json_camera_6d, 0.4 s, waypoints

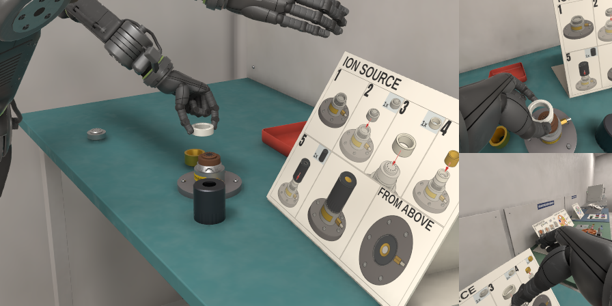R 108 -179 969, 67 38 64, 68 3 -74, 81, tips 13 -10 103, 18 89 104, 3 90 105, -11 90 102, -24 88 86. L -51 -51 1371, 26 96 -10, -86 19 -47, 24, tips 13 -13 104, 12 -62 105, 5 -38 53, -8 -34 48, -18 -35 43. Base. Camera 575, 0 -93 -37
{"right": {"position": [0.108, -0.179, 0.969], "rotation": [0.298, -0.926, 0.231, 0.677, 0.034, -0.735], "gripper": 0.081, "thumb": [0.013, -0.010, 0.103], "index": [0.018, 0.089, 0.104], "middle": [0.003, 0.090, 0.105], "ring": [-0.011, 0.090, 0.102], "little": [-0.024, 0.088, 0.086]}, "left": {"position": [-0.051, -0.051, 1.371], "rotation": [0.436, -0.209, -0.875, -0.860, 0.189, -0.474], "gripper": 0.024, "thumb": [0.013, -0.013, 0.104], "index": [0.012, -0.062, 0.105], "middle": [0.005, -0.038, 0.053], "ring": [-0.008, -0.034, 0.048], "little": [-0.018, -0.035, 0.043]}, "base": [0.000, 0.000, 0.000]}

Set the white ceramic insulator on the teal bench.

{"right": {"position": [0.107, -0.179, 0.969], "rotation": [0.297, -0.926, 0.232, 0.677, 0.033, -0.736], "gripper": 0.081, "thumb": [0.013, -0.010, 0.103], "index": [0.018, 0.089, 0.104], "middle": [0.003, 0.090, 0.105], "ring": [-0.011, 0.090, 0.102], "little": [-0.024, 0.088, 0.086]}, "left": {"position": [-0.135, -0.026, 1.434], "rotation": [0.438, -0.211, -0.874, -0.859, 0.189, -0.476], "gripper": 0.009, "thumb": [0.013, -0.028, 0.102], "index": [0.014, -0.047, 0.102], "middle": [0.005, -0.038, 0.053], "ring": [-0.008, -0.034, 0.048], "little": [-0.018, -0.035, 0.043]}, "base": [0.000, 0.000, 0.000]}
